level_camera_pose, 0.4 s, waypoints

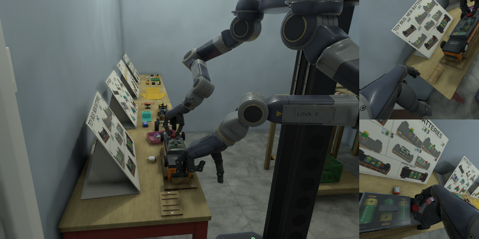R -15 417 1001, 0 100 0, -93 0 36, 17, tips 15 33 123, 24 64 125, 6 65 125, -10 40 61, -21 40 55. L 67 375 602, 0 100 0, 95 0 -30, 90, tips 15 6 124, 24 -100 126, 7 -100 125, -10 -41 66, -22 -39 59. Base. Camera 530, 1 34 94, 100 -2 0
R496604500500600500407500536017t500500500i500500500m500500500r500500500l500500500 L517594400500600500595500470090t500500500i500500500m500500500r500500500l500500500 B500500500

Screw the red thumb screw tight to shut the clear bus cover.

R496605500500600500400500506030t500492500i500506500m500504500r500500503l500500503 B500501501
